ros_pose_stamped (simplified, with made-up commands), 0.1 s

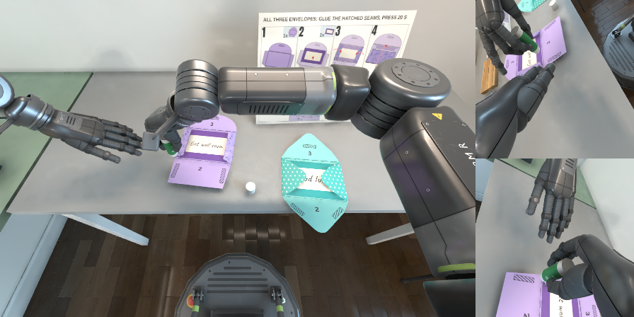R 428 163 97, -1 2 -100, 47 88 1, 16, tips 12 37 124, 24 67 125, 4 68 124, -16 136 106, -36 119 90. L 411 349 75, -3 17 -99, -20 96 17, 30, tips 56 -104 74, 27 -143 97, 4 -154 102, -18 -144 97, -40 -123 85. Base. Head 0 49. Camera 142 -3 494, 53 0 -85, 0 -100 0
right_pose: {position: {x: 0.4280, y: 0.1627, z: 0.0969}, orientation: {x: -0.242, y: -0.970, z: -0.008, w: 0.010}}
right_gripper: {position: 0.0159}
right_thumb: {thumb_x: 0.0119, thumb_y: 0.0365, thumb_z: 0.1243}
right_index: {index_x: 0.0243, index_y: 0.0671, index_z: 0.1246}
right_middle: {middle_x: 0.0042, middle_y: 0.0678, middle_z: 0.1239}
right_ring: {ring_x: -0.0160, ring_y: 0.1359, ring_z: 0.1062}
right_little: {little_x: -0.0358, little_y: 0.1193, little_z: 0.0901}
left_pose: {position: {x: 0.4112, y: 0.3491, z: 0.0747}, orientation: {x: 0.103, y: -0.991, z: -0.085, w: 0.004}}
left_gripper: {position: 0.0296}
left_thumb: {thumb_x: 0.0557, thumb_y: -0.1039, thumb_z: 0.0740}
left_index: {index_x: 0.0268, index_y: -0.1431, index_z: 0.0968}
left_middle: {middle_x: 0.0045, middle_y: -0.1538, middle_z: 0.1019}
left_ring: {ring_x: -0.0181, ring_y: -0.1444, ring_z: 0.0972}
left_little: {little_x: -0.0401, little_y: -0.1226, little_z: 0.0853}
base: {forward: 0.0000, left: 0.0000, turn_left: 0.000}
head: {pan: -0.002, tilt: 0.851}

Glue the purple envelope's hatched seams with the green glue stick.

right_pose: {position: {x: 0.4296, y: 0.1645, z: 0.0960}, orientation: {x: -0.242, y: -0.970, z: -0.007, w: 0.010}}
right_gripper: {position: 0.0014}
right_thumb: {thumb_x: 0.0147, thumb_y: 0.0577, thumb_z: 0.1163}
right_index: {index_x: 0.0223, index_y: 0.0572, index_z: 0.1212}
right_middle: {middle_x: 0.0048, middle_y: 0.0571, middle_z: 0.1199}
right_ring: {ring_x: -0.0159, ring_y: 0.1359, ring_z: 0.1062}
right_little: {little_x: -0.0358, little_y: 0.1192, little_z: 0.0901}
left_pose: {position: {x: 0.4128, y: 0.3505, z: 0.0731}, orientation: {x: 0.103, y: -0.991, z: -0.084, w: 0.005}}
left_thumb: {thumb_x: 0.0564, thumb_y: -0.1032, thumb_z: 0.0740}
left_index: {index_x: 0.0268, index_y: -0.1427, index_z: 0.0974}
left_ring: {ring_x: -0.0180, ring_y: -0.1445, ring_z: 0.0977}
left_little: {little_x: -0.0401, little_y: -0.1227, little_z: 0.0852}
base: {forward: -0.0051, left: -0.0079, turn_left: 0.013}
